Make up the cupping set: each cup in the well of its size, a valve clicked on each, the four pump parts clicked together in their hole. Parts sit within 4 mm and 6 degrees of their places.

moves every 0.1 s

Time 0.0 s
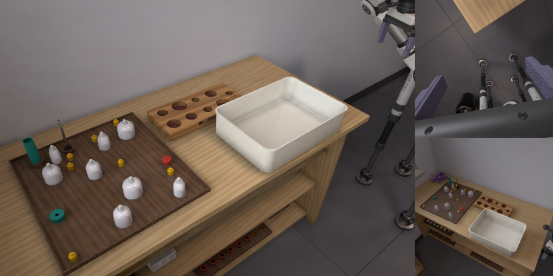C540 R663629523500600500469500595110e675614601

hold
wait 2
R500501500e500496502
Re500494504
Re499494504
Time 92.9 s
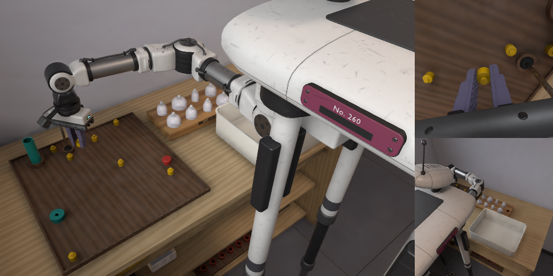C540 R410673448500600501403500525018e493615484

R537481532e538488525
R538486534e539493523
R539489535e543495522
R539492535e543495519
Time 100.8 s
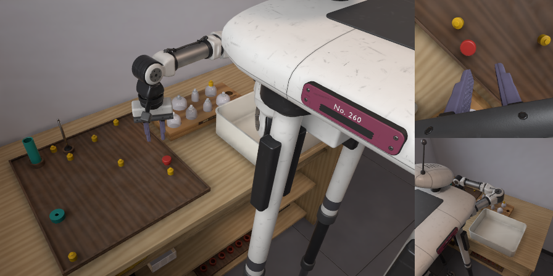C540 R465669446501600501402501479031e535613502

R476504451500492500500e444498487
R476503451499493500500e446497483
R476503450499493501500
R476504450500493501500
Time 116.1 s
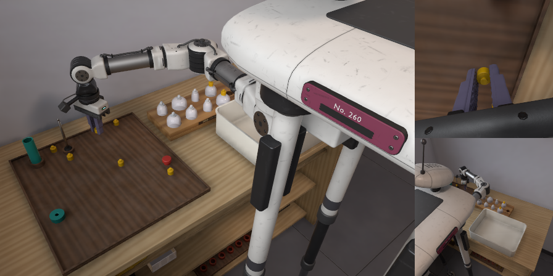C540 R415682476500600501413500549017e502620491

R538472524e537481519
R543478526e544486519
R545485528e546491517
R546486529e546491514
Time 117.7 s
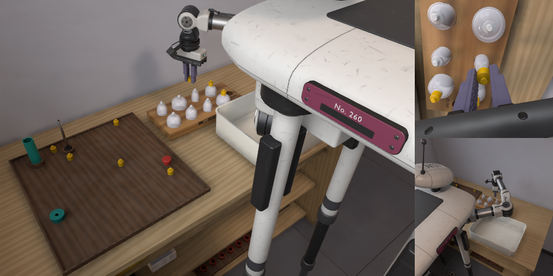C540 R492663524501600500413500549017e577610499

R516517511e511507497
R506515503e505507499
R500508500
hold
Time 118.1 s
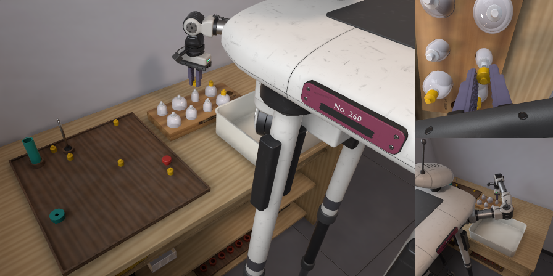C540 R495668526501600500413501549017e580613498

hold
hold
R500504500
R499509499
R499510499
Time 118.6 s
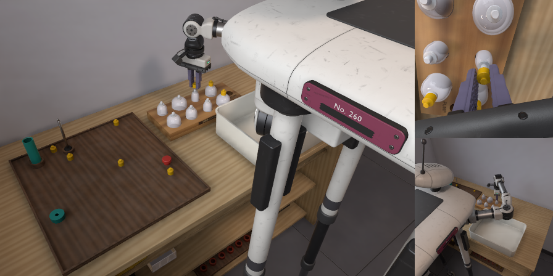C540 R494671526501600500413501549017e580614498

R500508500
R500508501
R500508500
R500509500
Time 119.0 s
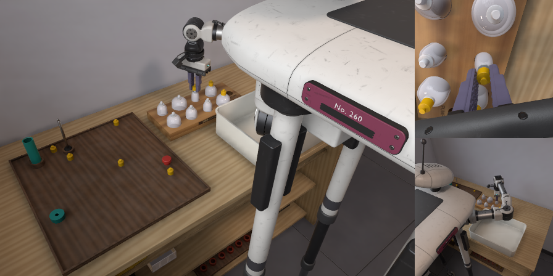C540 R494673526501600501413500549017e580616498

R500510500
R500512500
R500513500
R500510500
R500509500
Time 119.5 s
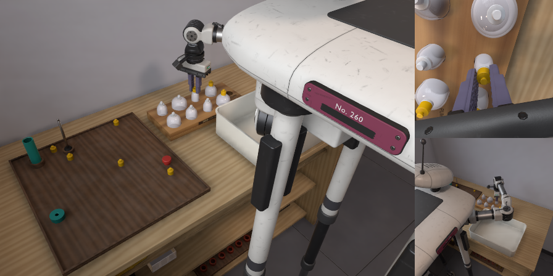C540 R494675526501600501413500549017e580617498

R500505500
R500500500e499495500
R500496500
R500494500
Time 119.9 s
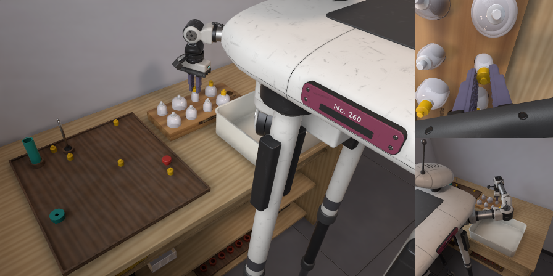C540 R494675526501600500413501549017e580616498

R500495500
R500498500
hold
hold
R500503500
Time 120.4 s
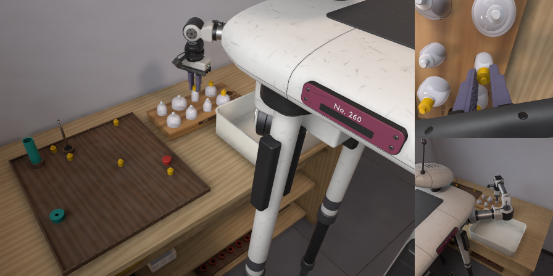C540 R494673526501600500413501549017e580615498

R500506500
R500506500
R500503500500500500510
hold
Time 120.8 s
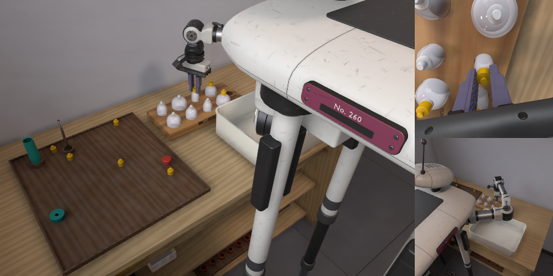C540 R495675526501600500413501549017e580616498

hold
hold
hold
hold
R500499500
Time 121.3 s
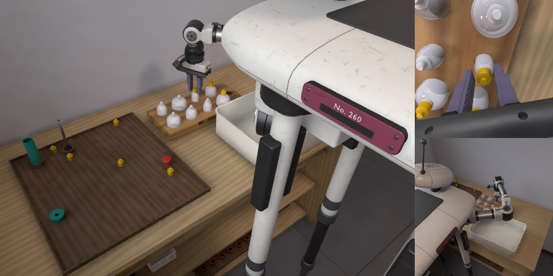C540 R495675526501600500413501549027e580616498

R500491500
R499481499
R495475492
R489475484e493484501
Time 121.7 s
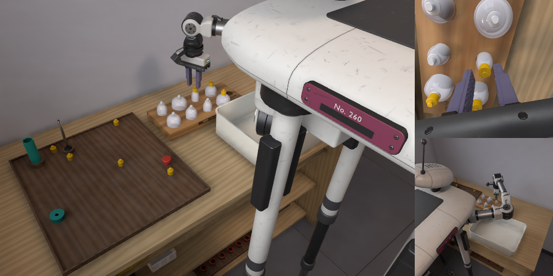C540 R493667523501600501413500549027e580614498

R480484472
R474494462500500500504
R471502457e480498506
R471506457e477497506
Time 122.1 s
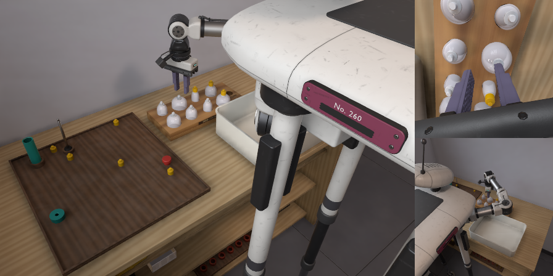C540 R482665507501600501413500549031e573610500

R471507457
R471507457
R471507458
R471508458e464499504
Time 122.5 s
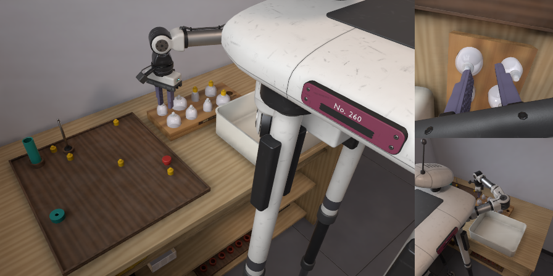C540 R469668488501600501413500549031e559611503

R470507457e463499503
R470507457e459501501
R471508457e458502499
R471507458e458502497
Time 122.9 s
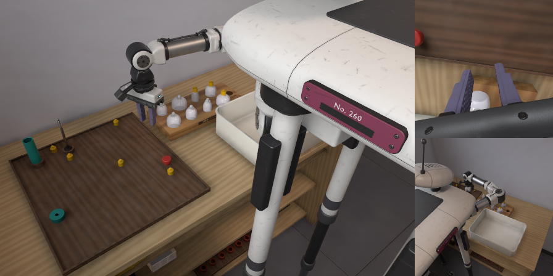C540 R456671470501600501413500549031e542611503

R471506458e456501494
R471507458e456502492
R471510458e456506490
R473513460e458507488
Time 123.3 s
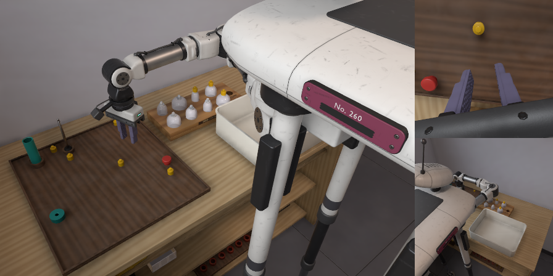C540 R443675451500600501413500549031e522612499

R478517468e465508488
R484520478e476509491
R491518488
R497514496
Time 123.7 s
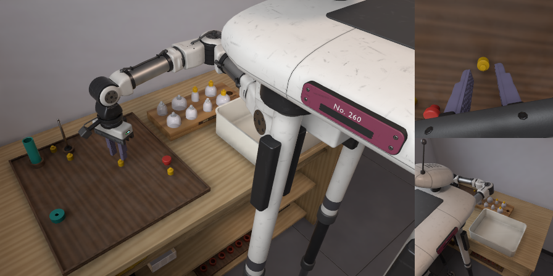C540 R437683443500600501413500549031e510615495

R500507499
hold
R500500500
hold
R500501500
R500508500
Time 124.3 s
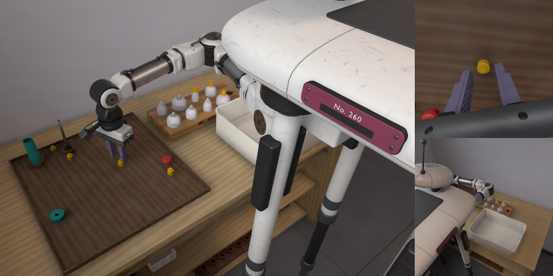C540 R437684443500600501413500549031e510617495

R501515500
R500516500
R500513500
R500509500
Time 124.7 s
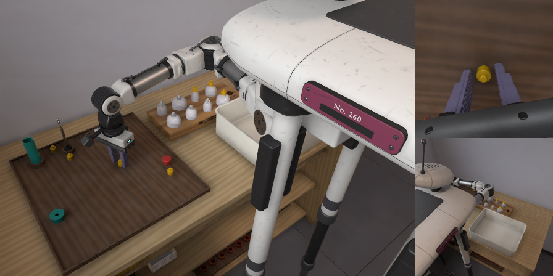C540 R438690443500600501413500549031e510620495

R500505500
hold
hold
R500501500500500500477
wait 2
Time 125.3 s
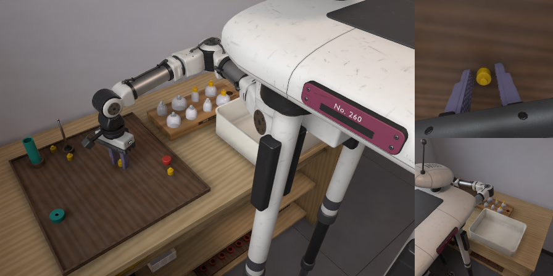C540 R438691443500600501413500549031e510621495

hold
hold
hold
hold
hold
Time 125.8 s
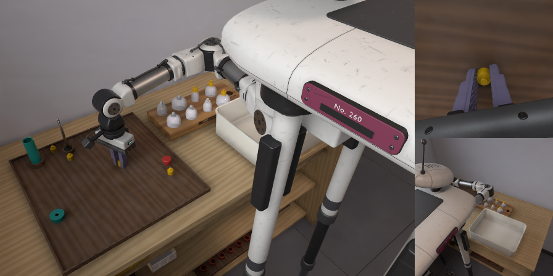C540 R438691443500600501413500549018e510621495

R501491502
R504481505e507487503
R514472513e518483507
R523469522e531481511
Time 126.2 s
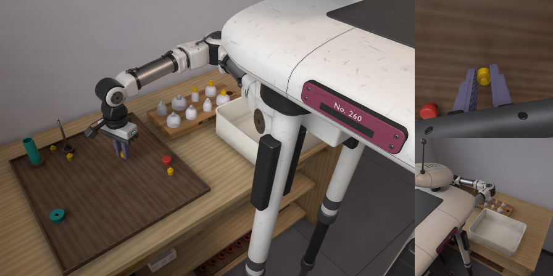C540 R442682447500600501413499549018e514617497

R530472529
R534478533
R537483535e550492510
R537486536e551493507
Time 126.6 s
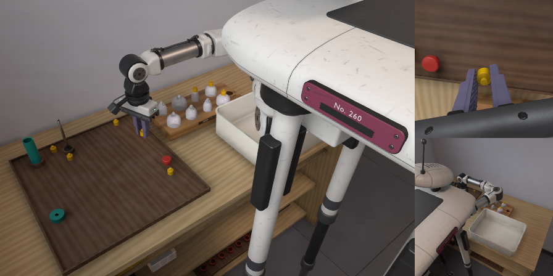C540 R457673461500600501413499549018e534611502

R538488537e553495504
R538490537e553497501
R537490537e550495497
R537490537e548496494
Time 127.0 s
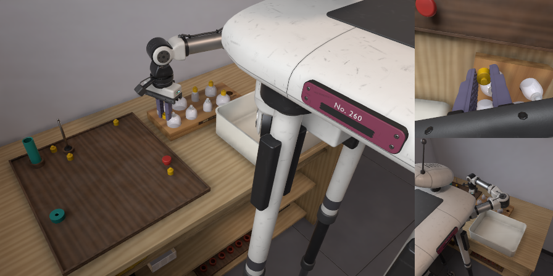C540 R473668478500600501413500549018e557610503

R538489537e549499492
R538489537e546498489
R538490536e543498487
R538490536e539500486
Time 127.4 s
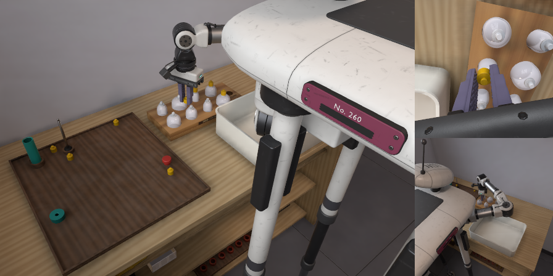C540 R490664494500600500413500549018e578609498

R537492537e535502486
R536496536e533502485
R531505530e524505488
R523513523e516508492
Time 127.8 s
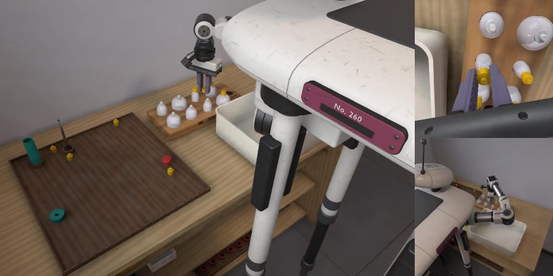C540 R504664508500600500413500549018e592611492

R512516513
R504514504
R500508500
hold
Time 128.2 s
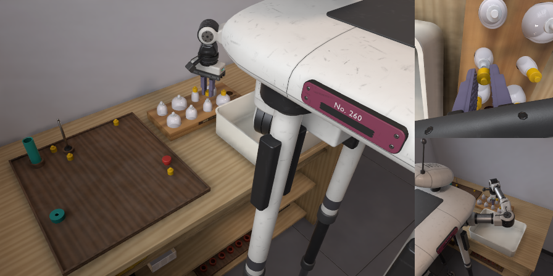C540 R506669510501600500413500549018e594614491

hold
hold
R500504499
R500508499
R500509499
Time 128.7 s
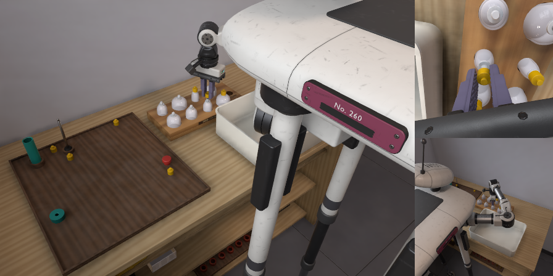C540 R506671509501600500413500549018e594615491

R500508500
R500508500
R500508500
R500509500
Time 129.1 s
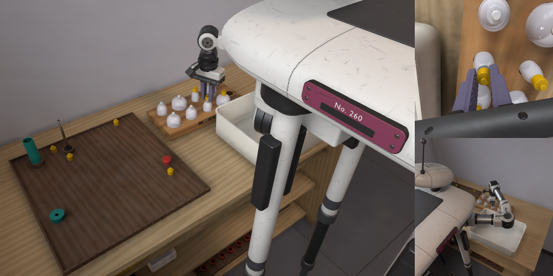C540 R506673509500600501413500549018e594617491

R500510500
R500511500
R500513500
hold
